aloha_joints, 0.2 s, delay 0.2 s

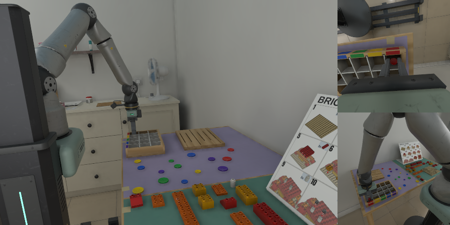R joints 25 44 -17 114 29 26 30, 399 -295 42, 0 0 -100, 100 -7 0, 20. Torso joints 539. Base. Camera -727 -252 369, 96 -19 -21, -21 -98 -6
[0.441, 0.776, -0.300, 1.984, 0.499, 0.452, 0.524, 0.18, 0.539, 0.000, 0.000, 0.000]

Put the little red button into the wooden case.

[0.459, 0.812, -0.277, 1.977, 0.514, 0.419, 0.510, 0.13, 0.539, 0.000, 0.000, 0.000]
